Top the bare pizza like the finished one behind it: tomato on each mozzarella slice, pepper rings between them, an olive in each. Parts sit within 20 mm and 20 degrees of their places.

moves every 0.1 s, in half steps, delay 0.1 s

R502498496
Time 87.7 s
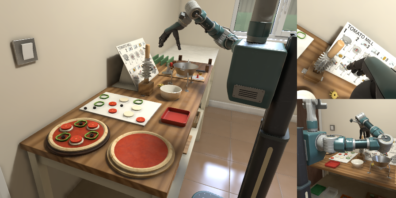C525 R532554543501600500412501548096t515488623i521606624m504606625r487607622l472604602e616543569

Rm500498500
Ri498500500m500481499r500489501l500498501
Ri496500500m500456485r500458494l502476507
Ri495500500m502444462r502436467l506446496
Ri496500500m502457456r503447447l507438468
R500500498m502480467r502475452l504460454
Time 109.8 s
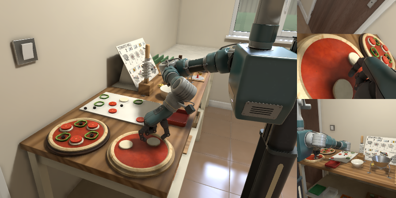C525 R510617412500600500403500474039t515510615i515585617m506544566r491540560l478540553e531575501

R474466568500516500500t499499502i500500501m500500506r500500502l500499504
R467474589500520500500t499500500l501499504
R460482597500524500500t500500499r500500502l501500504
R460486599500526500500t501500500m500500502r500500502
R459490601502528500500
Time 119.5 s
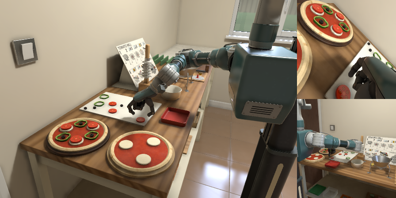C525 R496615454500600500401500513036t515512613i515582613m506543574r490540566l478539560e554566527

R500522506
R502512501
R503506497
hold
hold
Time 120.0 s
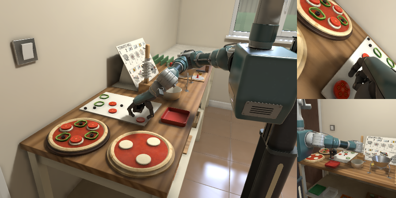C525 R496620457500600500401500515036t515512613i515582613m506543574r490540566l478539560e557568528

hold
R499510498t501505494i501495494
R499522498
R501522498i501496495
R501514498t500503498i500496499
R501508498t500505499i500495500
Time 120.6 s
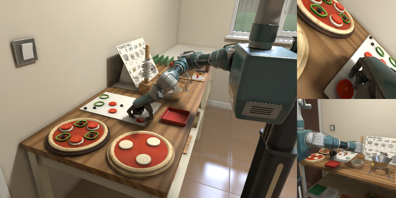C525 R496624457500600500401500515029t516516607i516577608m506543574r490540566l478539560e557569528

R502506499
Rt501504500i501495500
Rt500499500i500499500
Rt500501499i500497499m500500499r500500499l501500499
Rt500503499i501496498m500500497r500500497l501500497
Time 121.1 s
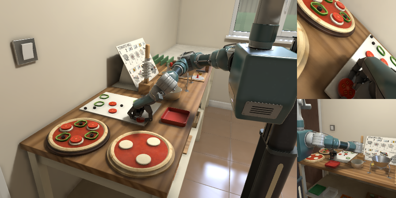C525 R496625457500600500401500515023t516520607i517572608m506543574r490540566l478539560e557570528

hold
Rt501505499i501495499m500500497r500500497
Rm500500497r500500497l501500497
R501498498m500500497
R501492498m500500497r500500497
R501486496t500504499i500495499m500500497r500501497l500500498
